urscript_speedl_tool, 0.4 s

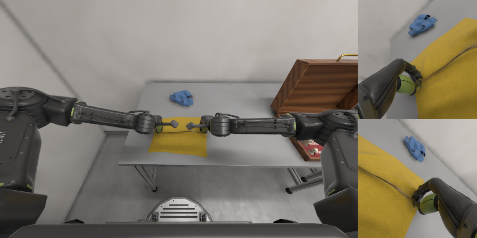R 128 516 366, 0 100 5, 0 -5 100, 0, tips 16 40 123, 24 54 125, 7 53 124, -10 43 57, -22 42 52. L -103 515 364, 0 100 0, 1 0 -100, 0, tips 16 -42 122, 23 -56 125, 7 -56 123, -10 -42 57, -21 -41 52. Base. Head 0 49. Camera 531, 0 75 66, 100 0 0

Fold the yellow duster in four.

speedl(in_tool([-0.001, 0.004, -0.021, 0.00, 0.00, 0.00]), a=5) # right
rq_move(255) # right
set_thumb([0.000, 0.000, 0.000]) # right
set_index([0.000, -0.002, -0.002]) # right
set_middle([0.000, -0.003, -0.001]) # right
set_ring([0.000, 0.000, 0.000]) # right
set_little([0.000, 0.000, 0.000]) # right
speedl(in_tool([0.000, -0.004, -0.021, 0.00, 0.00, 0.00]), a=5) # left
rq_move(255) # left
set_thumb([-0.001, -0.003, -0.002]) # left
set_index([0.000, 0.001, 0.002]) # left
set_middle([0.000, 0.000, 0.000]) # left
set_ring([-0.002, -0.002, -0.001]) # left
set_little([-0.001, 0.000, -0.003]) # left
set_base([0.000, 0.000, 0.000])
set_head([0.00, 0.00])
